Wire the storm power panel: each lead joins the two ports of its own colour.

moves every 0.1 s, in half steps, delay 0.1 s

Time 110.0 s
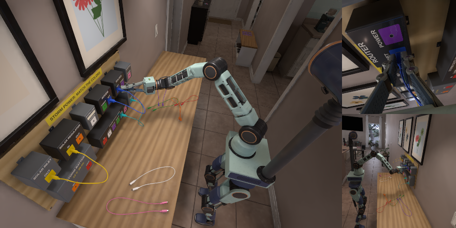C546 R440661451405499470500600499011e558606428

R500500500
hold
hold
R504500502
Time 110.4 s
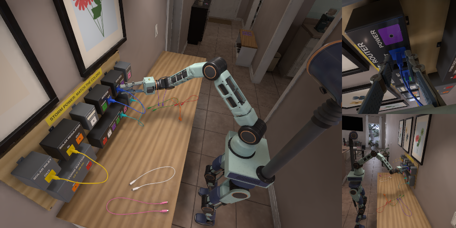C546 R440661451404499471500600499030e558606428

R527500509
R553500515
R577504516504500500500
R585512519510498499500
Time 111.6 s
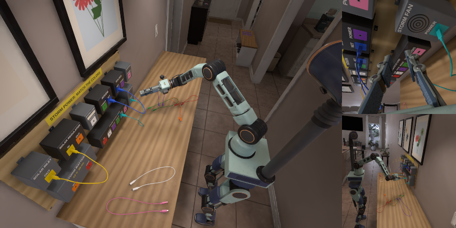C546 R465689476409523465496579562030e559619442

R518584569562482500500
R520584569562480500500
R520582565560478501500
R518582565560478501500
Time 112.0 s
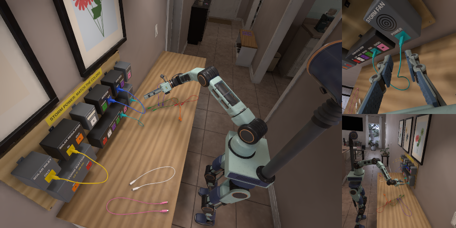C546 R469705490414537465485547587030e558631447

R518582563558478501500
R517580553552480501500
R510578533532488500500
R505572516516496499500
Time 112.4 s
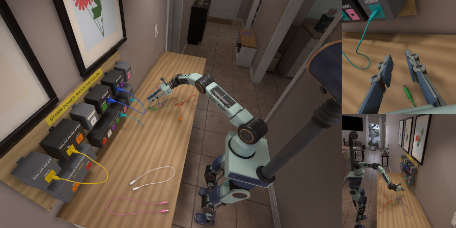C546 R473726504420552470467504594030e558651454

R500542506
R498512502
R500500500500500500500
hold
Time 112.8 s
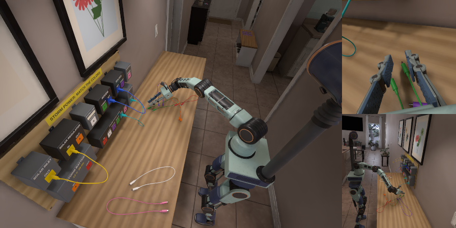C546 R473733505420553471466500594030e558655454

hold
R496522502
R494542504
R496550504
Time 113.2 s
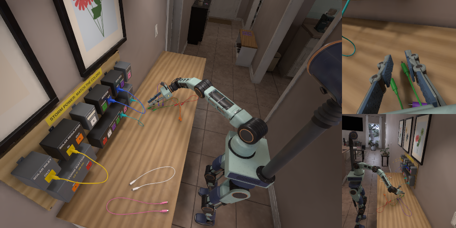C546 R473737506420553471466500594030e559660455

R498540502
R500530500
R500520500
R500510500
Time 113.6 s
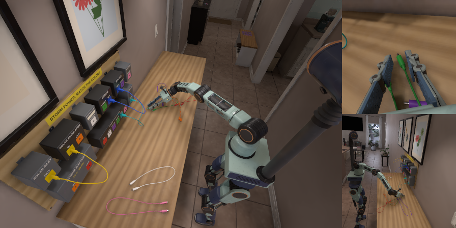C546 R472745506420553471466500594030e560667456

R500504502
hold
hold
R500504500500500498490
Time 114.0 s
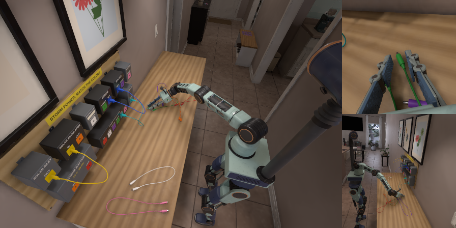C546 R472745506420553471466500594030e560668456

R500504500500500498490
R500504500500500500490
R500504500500500500477
hold
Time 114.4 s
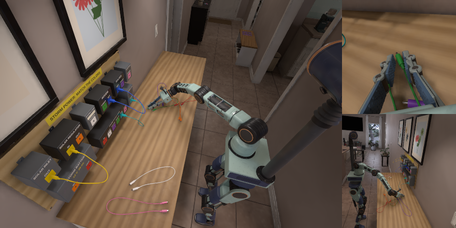C546 R472745506420553471466500594014e560668456

hold
hold
hold
R502486500
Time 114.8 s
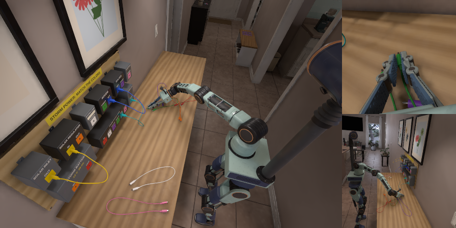C546 R472745506420553471466500594010e560669456

R502458502500502498500
R505436518500508500500
R514438541500516500500
R526446565500524500500
